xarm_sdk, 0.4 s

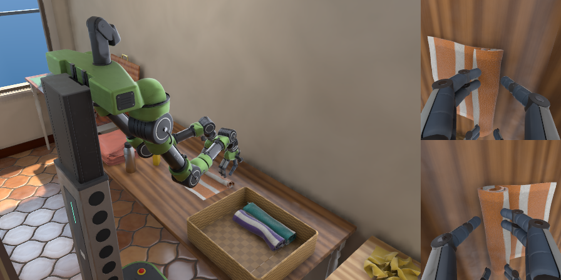R 611 -77 856, -26 -1 -96, -96 1 26, 34, tips 0 -26 145, 12 25 147, -12 25 147. L 608 80 856, -26 0 -97, 97 -1 -26, 34, tips 0 26 146, 12 -25 147, -12 -25 147. Base. Camera -483 -1190 1920, 58 66 -48, 76 -65 1
right.set_servo_cartesian([610.9, -76.7, 856.3, 164.8, -0.4, -90.2])
right.set_gripper_position(230)
right.move_thumb(0.0, -26.3, 145.4)
right.move_index(11.5, 25.0, 146.8)
right.move_middle(-11.5, 24.9, 146.6)
left.set_servo_cartesian([608.5, 80.1, 855.7, -164.8, 0.1, 89.7])
left.set_gripper_position(231)
left.move_thumb(0.0, 26.1, 145.9)
left.move_index(11.5, -25.0, 146.7)
left.move_middle(-11.5, -25.3, 147.0)
base.move(0.0, 0.0, 0.0)

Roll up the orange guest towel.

right.set_servo_cartesian([612.1, -76.4, 833.0, 163.3, 0.0, -90.2])
right.move_thumb(0.0, -26.4, 145.3)
right.move_index(11.5, 25.1, 146.8)
right.move_middle(-11.5, 25.5, 146.5)
left.set_servo_cartesian([608.8, 79.7, 832.3, -163.5, 0.0, 89.7])
left.set_gripper_position(230)
left.move_thumb(0.0, 26.2, 145.8)
left.move_index(11.5, -25.5, 146.7)
left.move_middle(-11.5, -25.5, 146.9)
base.move(-0.3, 0.0, 0.0)
